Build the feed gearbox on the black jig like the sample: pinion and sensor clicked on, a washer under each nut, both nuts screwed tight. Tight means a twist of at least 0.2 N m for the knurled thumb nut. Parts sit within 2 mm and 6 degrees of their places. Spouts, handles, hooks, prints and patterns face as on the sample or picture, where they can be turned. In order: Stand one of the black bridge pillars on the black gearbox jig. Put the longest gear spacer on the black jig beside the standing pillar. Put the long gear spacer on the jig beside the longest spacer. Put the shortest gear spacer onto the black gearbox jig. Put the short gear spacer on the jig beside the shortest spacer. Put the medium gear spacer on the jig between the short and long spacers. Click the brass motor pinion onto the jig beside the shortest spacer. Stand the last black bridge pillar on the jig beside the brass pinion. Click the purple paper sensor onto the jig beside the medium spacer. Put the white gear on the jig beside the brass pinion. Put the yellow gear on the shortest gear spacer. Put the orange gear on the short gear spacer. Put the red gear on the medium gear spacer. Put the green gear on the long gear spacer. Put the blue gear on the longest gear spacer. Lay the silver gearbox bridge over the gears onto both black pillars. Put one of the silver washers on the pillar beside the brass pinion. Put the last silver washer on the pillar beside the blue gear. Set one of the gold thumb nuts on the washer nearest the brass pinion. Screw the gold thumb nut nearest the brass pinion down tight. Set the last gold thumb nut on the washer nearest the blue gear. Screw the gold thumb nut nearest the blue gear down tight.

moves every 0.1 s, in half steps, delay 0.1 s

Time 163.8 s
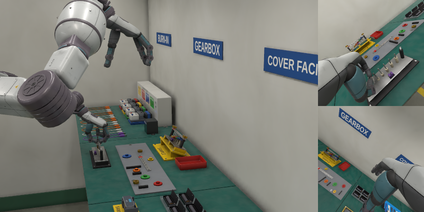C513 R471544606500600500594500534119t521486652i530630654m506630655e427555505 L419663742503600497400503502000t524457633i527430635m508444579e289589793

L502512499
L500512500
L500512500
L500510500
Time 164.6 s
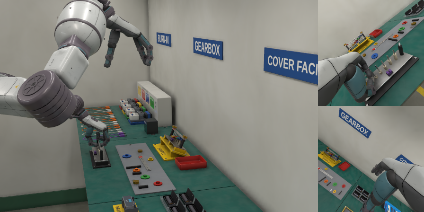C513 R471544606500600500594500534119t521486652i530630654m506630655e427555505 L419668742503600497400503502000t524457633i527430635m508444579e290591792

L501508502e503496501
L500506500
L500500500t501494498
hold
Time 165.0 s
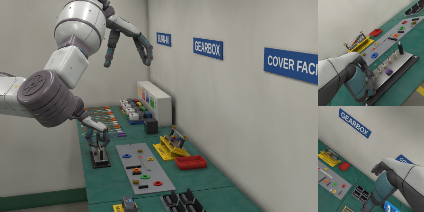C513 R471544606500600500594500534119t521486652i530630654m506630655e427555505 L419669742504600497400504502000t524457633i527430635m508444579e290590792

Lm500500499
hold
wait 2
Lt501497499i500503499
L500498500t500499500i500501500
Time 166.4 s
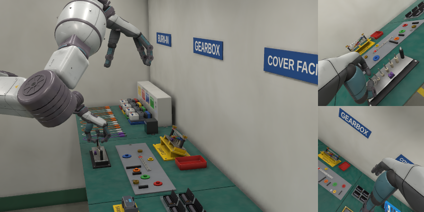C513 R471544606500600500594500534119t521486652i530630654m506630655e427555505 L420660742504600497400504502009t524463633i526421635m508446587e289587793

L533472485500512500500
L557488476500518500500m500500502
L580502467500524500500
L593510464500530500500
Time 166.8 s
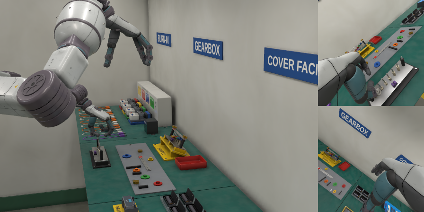C513 R471544606500600500594500534119t521486652i530630654m506630655e427555505 L426653739503600496401504510010t524463633i526420636m508446592e296589793

L595516462500534500500
L592516460500536500500
L588516462499536498500
L589518464499536498500
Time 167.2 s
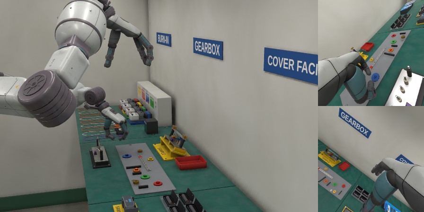C513 R471544606500600500594500534119t521486652i530630654m506630655e427555505 L449657730501600495407503537010t524463633i526420636m508446593e323600786

L589520464500536500500
L590518461499536498500
L592518460499534498500
L590516461501532497500
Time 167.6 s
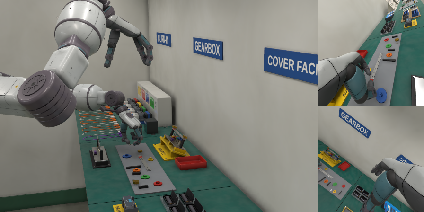C513 R471544606500600500594500534119t521486652i530630654m506630655e427555505 L469661723500600494420504560010t524463633i526420636m508446593e345606775

L577512466502526499500
L563508474502518499500e574498452
L545504483501512497500e552496467
L528500489499508498500
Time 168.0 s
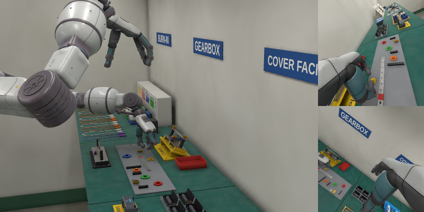C513 R471544606500600500594500534119t521486652i530630654m506630655e427555505 L485663716499600495432504573010t524463633i526420636m508446593e362606765

L511502496
hold
hold
L500500500
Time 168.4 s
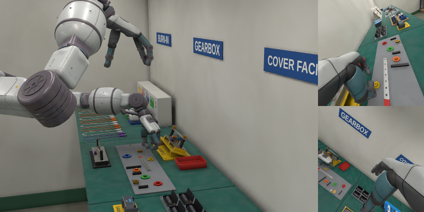C513 R471544606500600500594500534119t521486652i530630654m506630655e427555505 L487664715500600494434504575010t524463633i526420636m508446593e364607763

L500502500
L500508500
L501518502502500499500
L501532502
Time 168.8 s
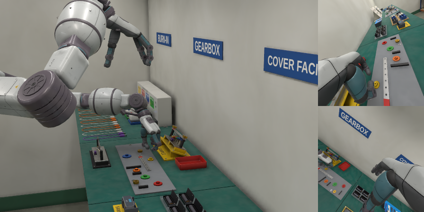C513 R471544606500600500594500534119t521486652i530630654m506630655e427555505 L487665715500600494434504575010t524463633i526420636m508446593e364607763

L500542500502498499500
L499542498
L499534498
L500524500
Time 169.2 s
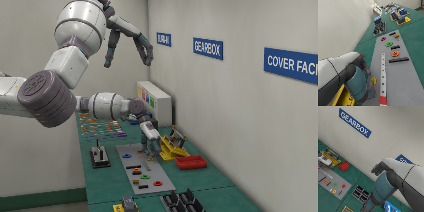C513 R471544606500600500594500534119t521486652i530630654m506630655e427555505 L487674715500600496433503575010t524463633i526420636m508446593e363611761

L500518500
hold
hold
hold
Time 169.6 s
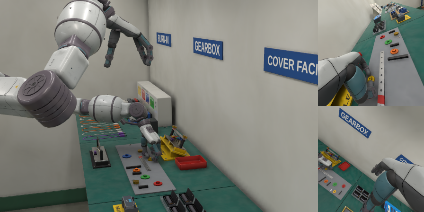C513 R471544606500600500594500534119t521486652i530630654m506630655e427555505 L487676715500600496433503575010t524463633i526420636m508446593e363612760

hold
Lt500497500i500504500
Lt500495500i500505500
Li501505500
Lt500497500i501505500
Lt500498500i501505500
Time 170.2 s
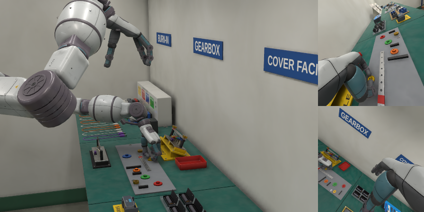C513 R471544606500600500594500534119t521486652i530630654m506630655e427555505 L487676715500600496433503574004t524459633i527425636m508446593e363612760

Lt500497500i500505500
Lt500501499i500501499
Lt500498498i500503498m500500499
Lt501495497i501505497m500501496
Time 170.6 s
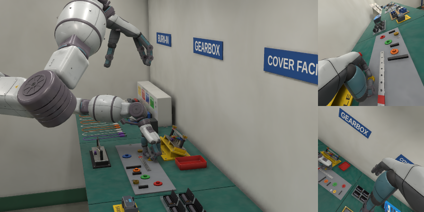C513 R471544606500600500594500534119t521486652i530630654m506630655e427555505 L487676715500600496433503574000t524458634i527429636m508446593e363612760

Lt501492496i501507496
L500496500t501493497m500500496
L500488500t501492497i502508497m500500496
L494476502500498500500t501494498i501505498m500500496
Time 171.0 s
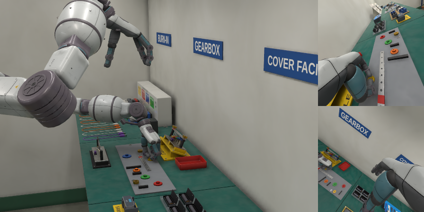C513 R471544606500600500594500534119t521486652i530630654m506630655e427555505 L487676715500600496433503574000t524458632i527430635m509447588e363612761

L481466507500496500500t500497499i500503499m500500496e482480526
L463462514500492500500m500500496
L444462521500490500500t500496499m500500496
L425466527500486500500t501495498i501504497m500499497
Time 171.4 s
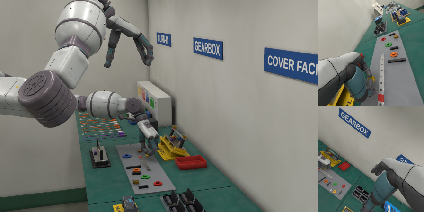C513 R471544606500600500594500534119t521486652i530630654m506630655e427555505 L483669717501600496431503572000t524457633i527430636m509446583e359609766

L412466532498482501500t501494498i501505497m500499498
L401468534498480501500t501494497i501506497m500499498
L400470534499480503500t501493497i501507497m500499498e396468559
L398476535499480503500t501492496e396464553
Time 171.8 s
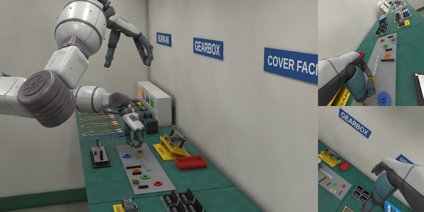C513 R471544606500600500594500534119t521486652i530630654m506630655e427555505 L462661724502600496421504562000t524457633i527430635m509445579e334603782

L400478536498478501500i502508496e393464545
L398480537498478501500t501491497i502509496e390462538
L398482535499480503500e393456533
L403486533499484503500
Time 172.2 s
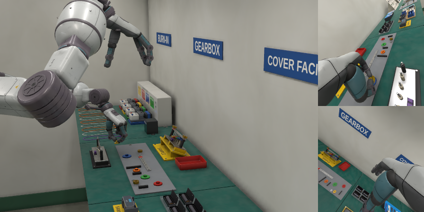C513 R471544606500600500594500534119t521486652i530630654m506630655e427555505 L443657730502600496413504550000t524457633i528430636m509444578e316597789

L415492529501486502500
L434496523500490500500
L457498516498494501500
L476500509499496503500t501492496i501507496
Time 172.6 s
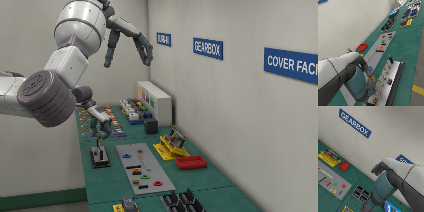C513 R471544606500600500594500534119t521486652i530630654m506630655e426555505 L424654736503600496408504540000t524457634i528430636m509444578e296588793

L491504504t500495497i500505497
Lt500496498i500504498
Lm500500501
hold
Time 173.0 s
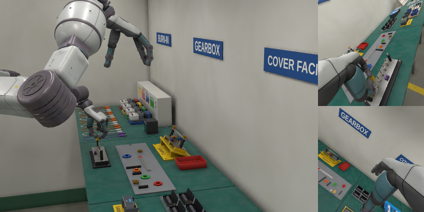C513 R471544606500600500594500534119t521486652i530630654m506630655e427555505 L421654737502600495408503538000t524457634i527430636m509444578e293586793

L500502500
hold
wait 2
L502502499
L502504499499500498500
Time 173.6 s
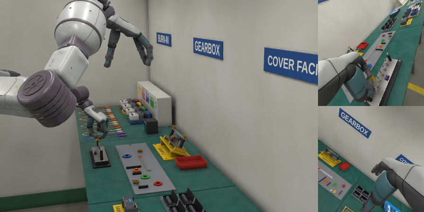C513 R471544606500600500594500534119t521486652i530630654m506630655e427555505 L421655737502600496408503538000t524457634i527430636m509444579e293586793

L500506500
hold
L500504500
L500506500
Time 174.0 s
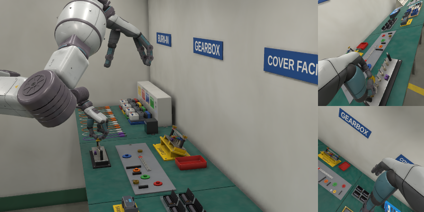C513 R471544606500600500594500534119t521486652i530630654m506630655e427555505 L421656737502600495408504538000t524457634i527430636m509444579e293587793

L500506500
L502504499
L500504500t501496498
L500506500
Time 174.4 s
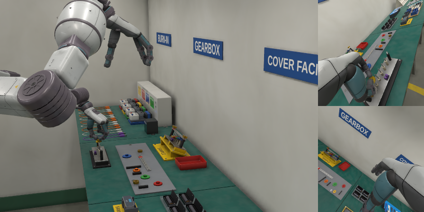C513 R471544606500600500594500534119t521486652i530630654m506630655e427555505 L421657737502600495408504538000t524457634i527430636m509444579e293587793

L500510500
L500512500
L500512500
L500510500
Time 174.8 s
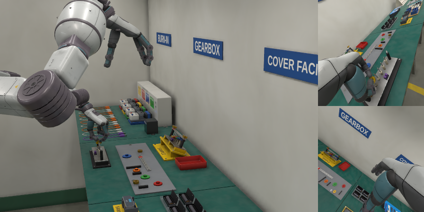C513 R471544606500600500594500534119t521486652i530630654m506630655e427555505 L421659737502600495408504538000t524457634i527430636m509444579e293588793

L500510500
L500510500
L500512500
L500512500
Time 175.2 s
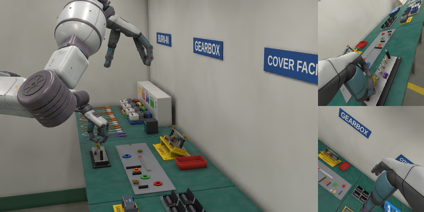C513 R471544606500600500594500534119t521486652i530630654m506630655e427555505 L421661737502600495408504538000t524457634i527430636m509444579e293589793

L500512500
L500510500
L500510500
L500510500
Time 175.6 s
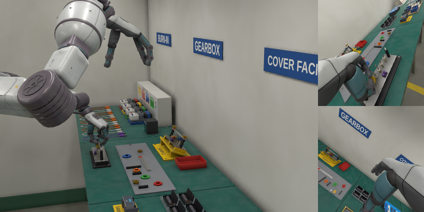C513 R471544606500600500594500534119t521486652i530630654m506630655e427555505 L421663737502600495408504538000t524457634i527430636m509444579e293589793

L500512500
L500512500
L500512500
L499510498
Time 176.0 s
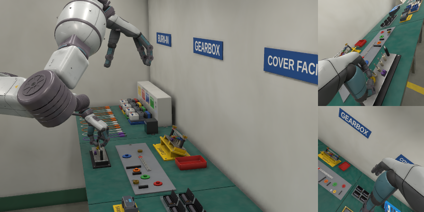C513 R471544606500600500594500534119t521486652i530630654m506630655e427555505 L421666737502600495408504538000t524457634i527430636m509444579e294590792

L499508498
L500508500t500495498i501504498
L500500500i501505497
Lt501494497
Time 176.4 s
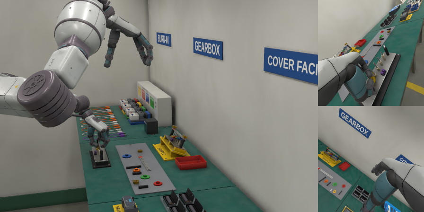C513 R471544606500600500594500534119t521486652i530630654m506630655e427555505 L421667737503600495408504538000t524458633i527430636m509444579e294591792

Lm500500499
hold
hold
hold
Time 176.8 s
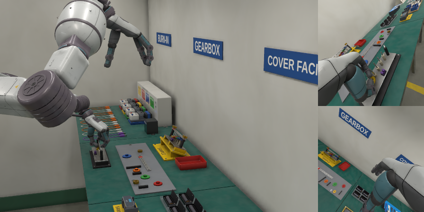C513 R471544606500600500594500534119t521486652i530630654m506630655e427555505 L421667737502600495408504538000t524457633i527430636m509444579e294591792

Lt501495498i501504498
hold
Lt500496498m500500501
hold
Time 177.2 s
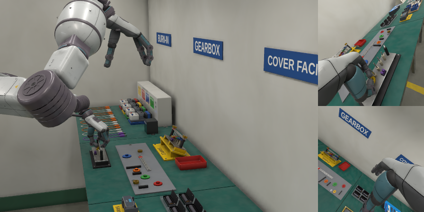C513 R471544606500600500594500534119t521486652i530630654m506630655e427555505 L421667737502600495408504538000t524457633i527430636m509444578e294591792

L500502500
hold
L500506500t501495498
L500508500
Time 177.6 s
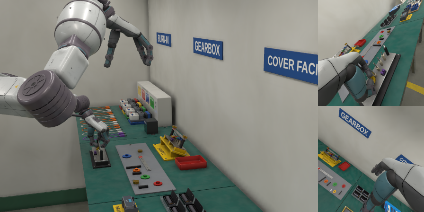C513 R471544606500600500594500534119t521486652i530630654m506630655e427555505 L421667737503600495408504538000t524458633i527430635m509444579e294591792

hold
Lt501494498i501505498
Lt501493497i501506497
L500500500t501492497i501507497m500500499
hold
Li501507496
hold
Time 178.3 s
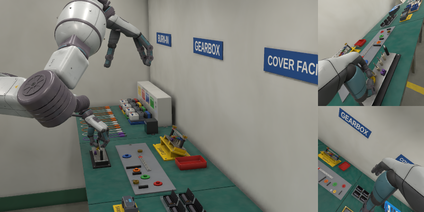C513 R471544606500600500594500534119t521486652i530630654m506630655e427555505 L421667737502600495408504538000t524457633i527430636m509444579e294591792

L500502500
hold
Lt501491496i501508496
hold
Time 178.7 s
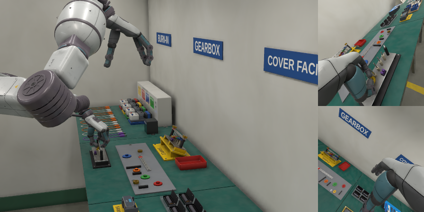C513 R471544606500600500594500534119t521486652i530630654m506630655e427555505 L421667737502600495408504538000t524457633i527430636m509444578e294591792

hold
hold
L500504500
L500508500
L500510500
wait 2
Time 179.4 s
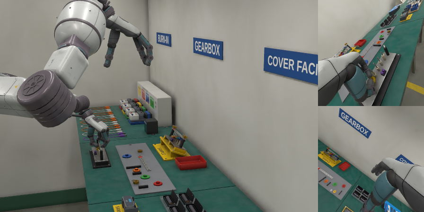C513 R471544606500600500594500534119t521486652i530630654m506630655e427555505 L421667737503600495408504538000t524457633i527430635m509444578e294591792

L500502500
hold
hold
hold
hold
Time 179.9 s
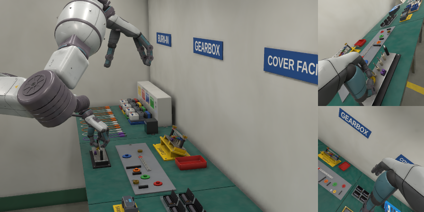C513 R471544606500600500594500534119t521486652i530630654m506630655e427555505 L421667737502600495408504538000t524457633i527430636m509444578e294591792

hold
L500500500t501495498i501504498
Lt500499500i500501500
L500498500t500501500i500499500
L500496500
L500488500t500502500i500498500
L500478500t500504500i499494500m500501506
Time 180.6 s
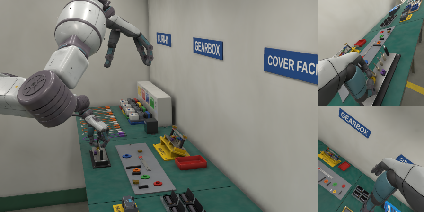C513 R471544606500600500594500534119t521486652i530630654m506630655e427555505 L421666737502600495408504538001t524458634i527430636m509444578e294591792

L500460500t500507500i499491500m500502509
L504446499t500505500m500501511
L512452487t500502500
L525468471500498500500m500499505
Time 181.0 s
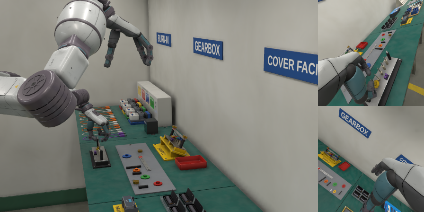C513 R471544606500600500594500534119t521486652i530630654m506630655e427555505 L422657737503600495408504538010t524464633i526421636m509446589e293588793

L545486449500494500500t500499500
L562500431500492500500
L572510421500490500500m500500501e592558473
L575516417500488500500e599556466
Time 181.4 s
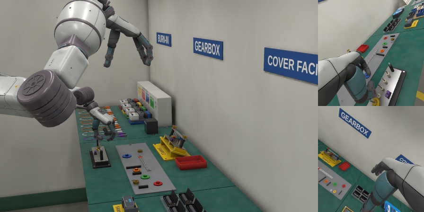C513 R471544606500600500594500534119t521486652i530630654m506630655e427555505 L432655725502600495406504534010t524463634i526420636m509446592e304595791

L572518414502488499500
L572518414502488499500
L572520414500488500500
L573522416500488500500
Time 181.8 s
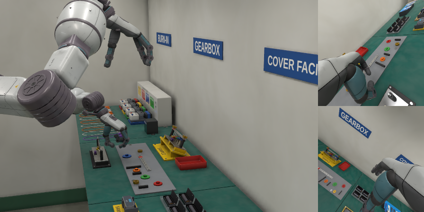C513 R471544606500600500594500534119t521486652i530630654m506630655e427555505 L448659707502600495403503526010t524463634i526420636m509446593e325607782

L573520416501488497500
L572518419501490497500e585538437
L562514427502492499500e577526443
L552510439502494499500e562520450
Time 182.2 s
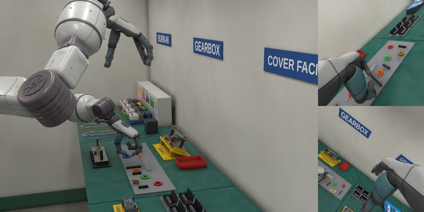C513 R471544606500600500594500534119t521486652i530630654m506630655e427555505 L464663689502600495402503518010t524463634i526420636m509446593e345617769

L536506459501496497500
L522504474
L510500488499498498500
hold
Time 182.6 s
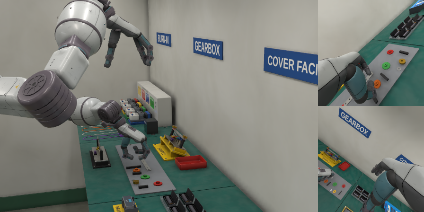C513 R471544606500600500594500534119t521486652i530630654m506630655e427555505 L471664681503600496401503516010t524463634i526420636m509446593e355621761

hold
hold
L500510500
L500520500
